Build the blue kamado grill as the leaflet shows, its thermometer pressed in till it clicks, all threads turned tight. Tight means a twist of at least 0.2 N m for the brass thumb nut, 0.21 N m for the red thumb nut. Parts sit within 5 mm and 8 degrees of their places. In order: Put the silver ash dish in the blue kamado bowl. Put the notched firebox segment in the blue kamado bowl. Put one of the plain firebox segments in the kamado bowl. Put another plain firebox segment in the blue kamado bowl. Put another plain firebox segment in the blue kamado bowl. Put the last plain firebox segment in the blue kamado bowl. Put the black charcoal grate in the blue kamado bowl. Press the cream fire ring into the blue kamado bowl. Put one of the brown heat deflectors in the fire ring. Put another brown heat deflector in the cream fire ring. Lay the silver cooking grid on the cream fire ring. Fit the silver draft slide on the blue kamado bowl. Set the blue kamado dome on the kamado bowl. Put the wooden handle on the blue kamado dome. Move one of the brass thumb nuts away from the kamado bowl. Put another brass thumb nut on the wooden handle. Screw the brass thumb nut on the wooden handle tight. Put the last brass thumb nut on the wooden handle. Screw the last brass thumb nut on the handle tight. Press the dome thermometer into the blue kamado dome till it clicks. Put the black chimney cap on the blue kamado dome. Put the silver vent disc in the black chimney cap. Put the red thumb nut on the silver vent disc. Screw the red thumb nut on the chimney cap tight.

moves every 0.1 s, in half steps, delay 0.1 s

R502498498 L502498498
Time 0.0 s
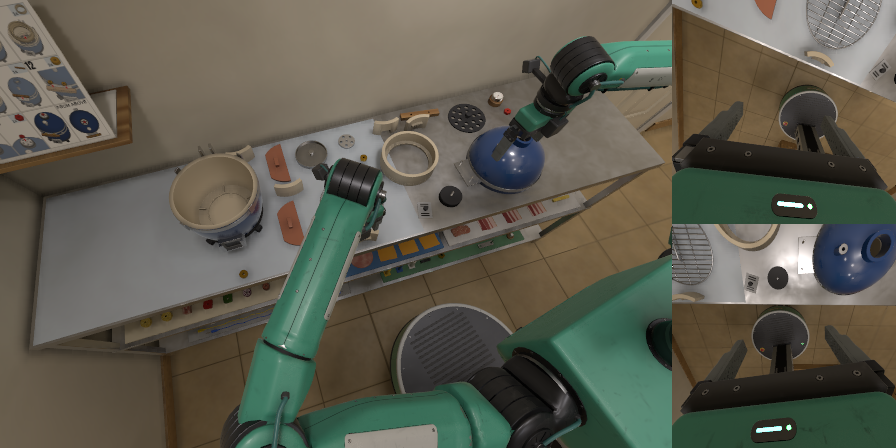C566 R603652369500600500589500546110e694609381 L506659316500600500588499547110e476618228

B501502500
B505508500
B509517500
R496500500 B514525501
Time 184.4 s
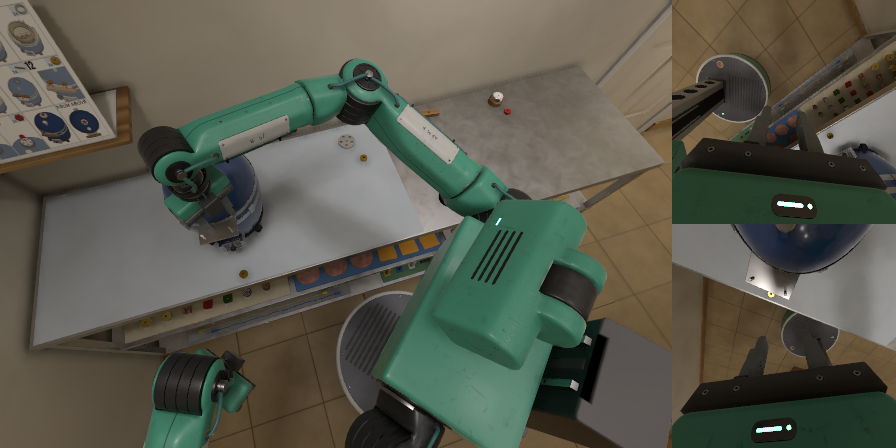C566 R436658326504600495568501573046e511617380 L449676248501600500415500553035e443636156

R575532575498534502500e577510583
R575532575498534502500
R577532577500534502500
R577532577500534502500
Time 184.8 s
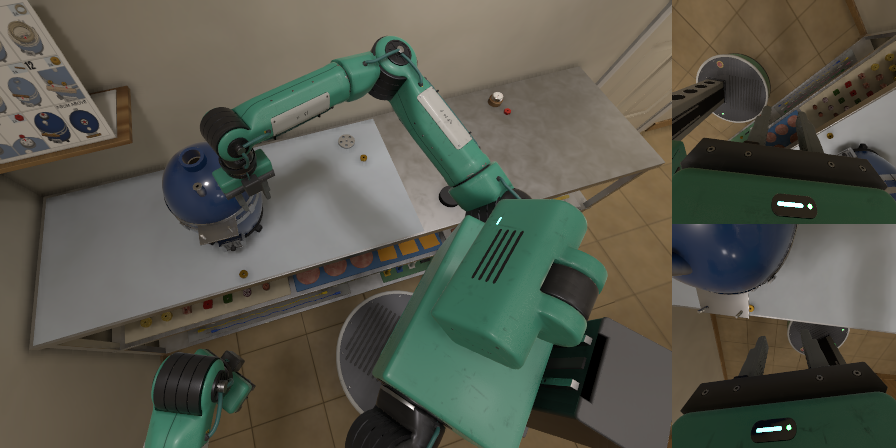C566 R452665342500600493584504553046e528620399 L449676248501600500415500553035e444636155

R575532577500534502500
R575534577500534502500e595520553
R575534577500534502500e597520547
R577532577500534502500e601524543
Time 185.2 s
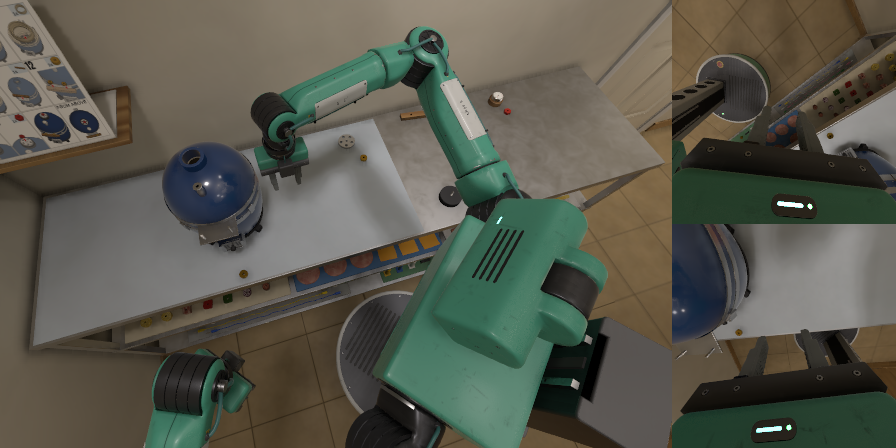C566 R468673359496600493595506530046e549624412 L449676248501600500415500553035e444636155

R575532577500532504500e600524535
R575534577500532502500
R575532577502534502500
R575534577502534502500
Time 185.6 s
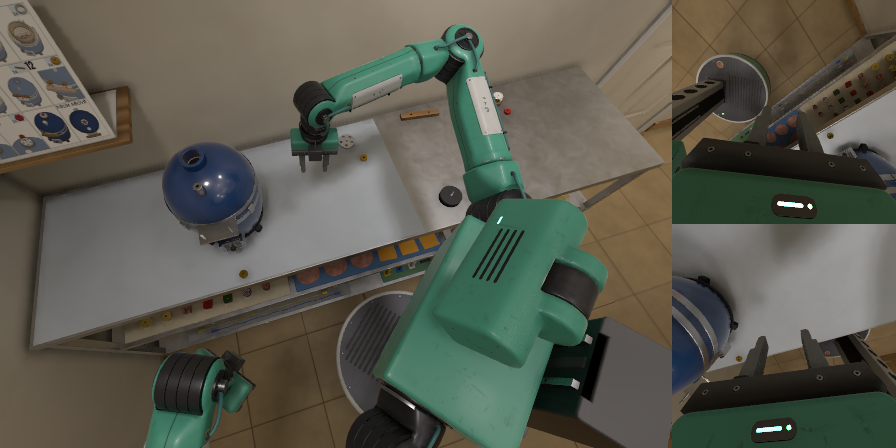C566 R482679373493600494599508509046e571630421 L449676248501600500415500553035e444636155

R575534577502534502500
R575534577502534502500
R575534575502534502500e598530497
R575532577502534502500e596528491
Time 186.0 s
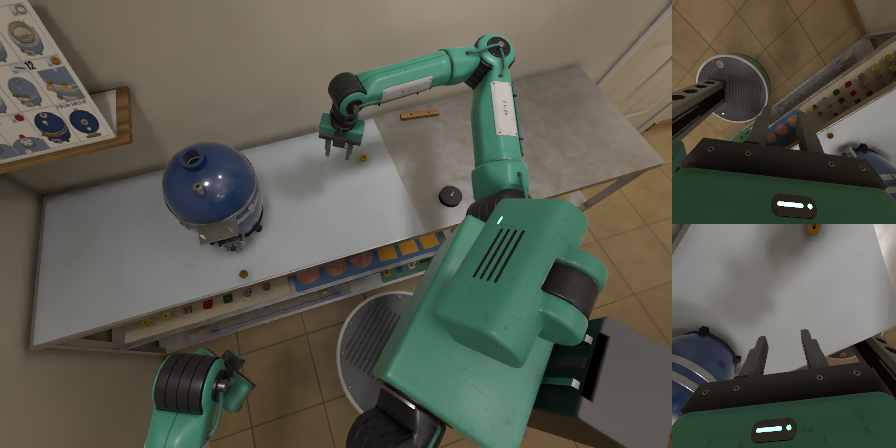C566 R500688392490599498598510481046e594638423 L449675248500600500415500553035e444636156

R575532577502534502500
R577534577502534502500
R577534577502534502500
R575532577504534502500
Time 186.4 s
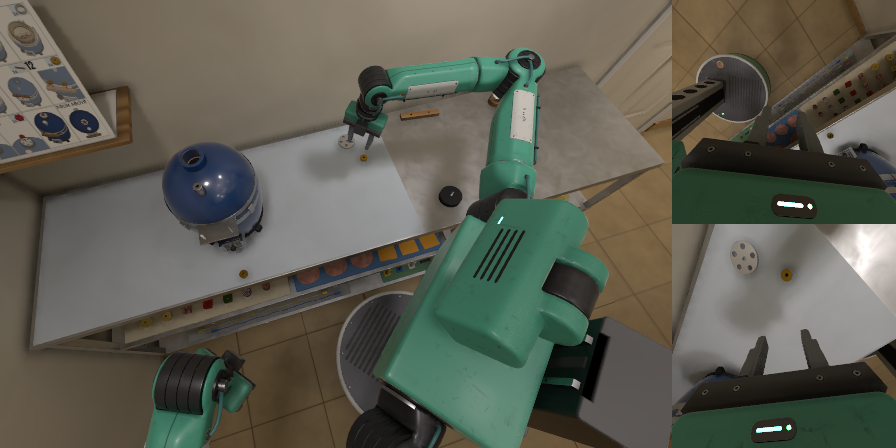C566 R516696409488599502589512457046e615645420 L449675248500600500415500553035e444636156

R575532577504534500500
R575532575504534500500
R577532575502534502500
R577530577502534502500
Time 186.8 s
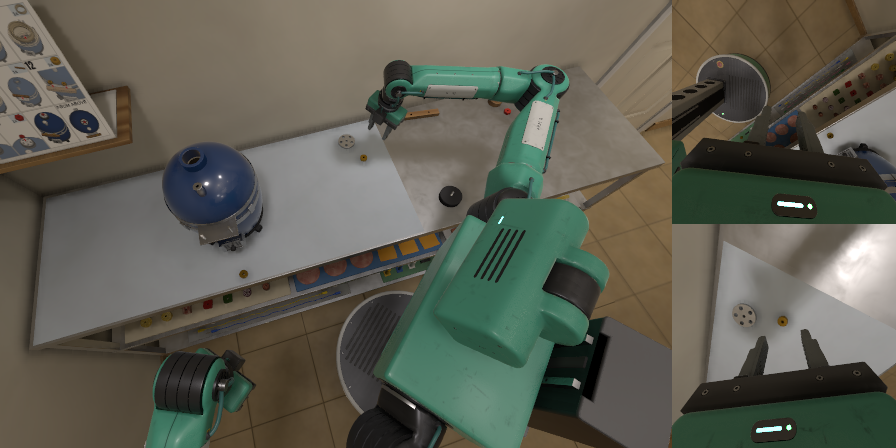C566 R532703426488599507575513436046e631652414 L449675248500600500415500553035e444636156

R577530577504534500500
R575530577504534500500
R575530577504534500500e536514474
R577530575504532500500e528514478
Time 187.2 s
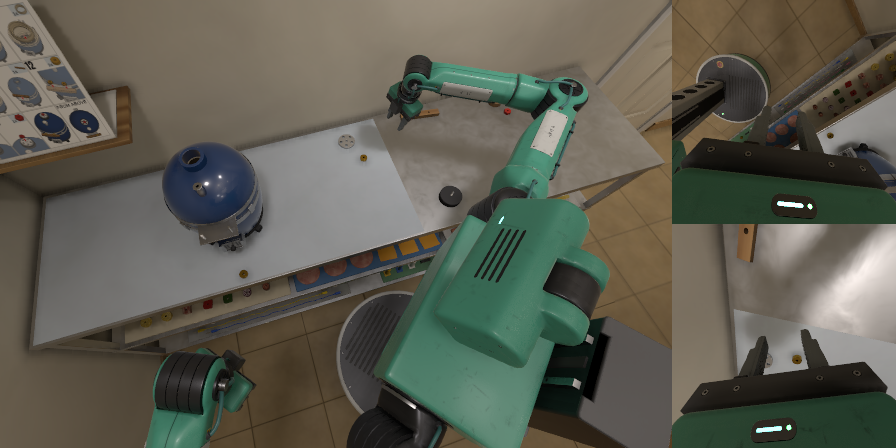C566 R548710443490599511557515419046e643655407 L449675248500600500415500553035e444636156

R577530575504532500500e524510482
R577530577504534500500e520508484
R579532575504534500500
R573528571504532500500
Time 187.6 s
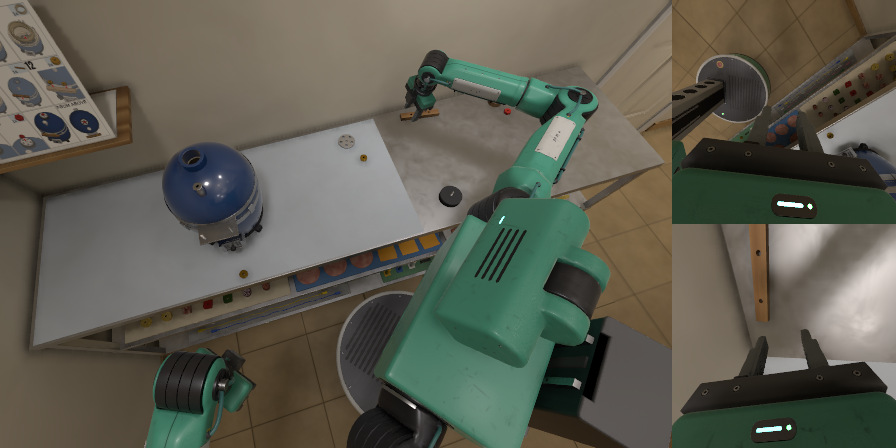C566 R563716457492599515538517409046e648658403 L449675248500600500415500553035e444636156

R557522555502526500500
R534512534502516500500
R516504514
R506498502502502498500
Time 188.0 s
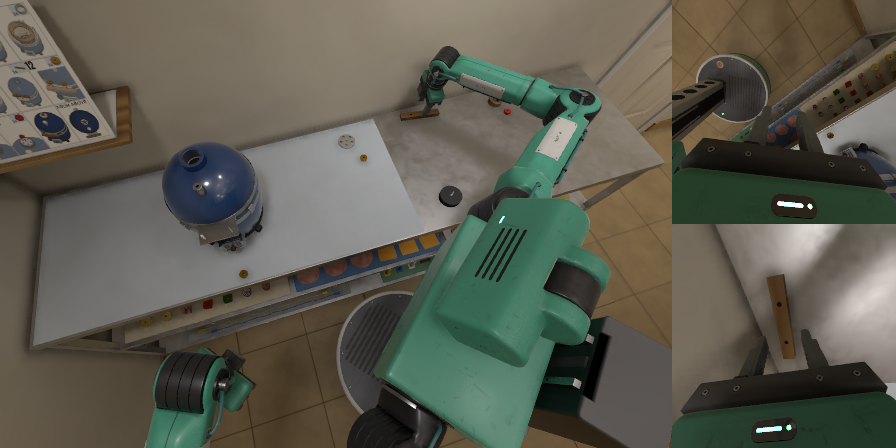C566 R577722472496598518517518403046e650658402 L449675248500600500415500553035e444636156

hold
hold
R500498498
hold
R498498498
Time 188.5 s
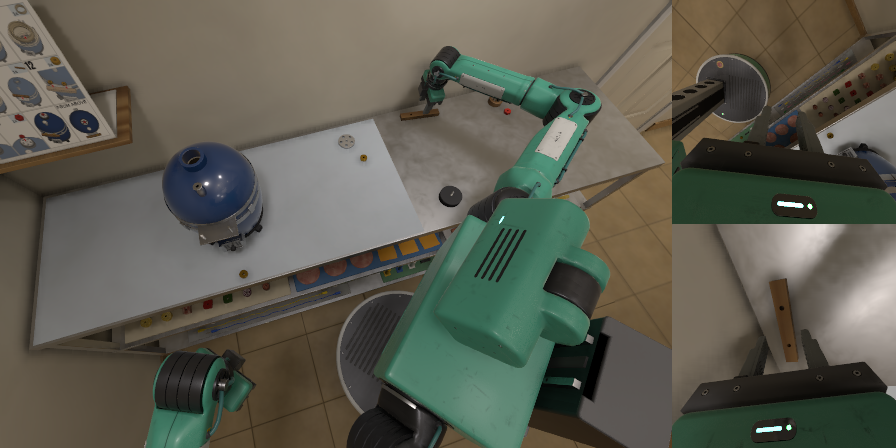C566 R578723472497598519516519403046e650658402 L449675248500600500415500553035e443636156

R496498496
hold
hold
hold
R500514498
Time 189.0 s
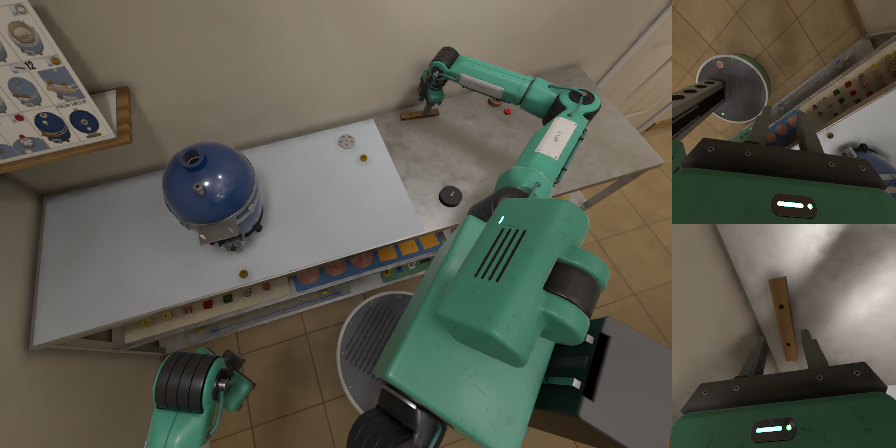C566 R577723472497598519516519403046e649658402 L449675248500600500415500553035e444636156

R500532500
R500544504
R500544504
R500534504
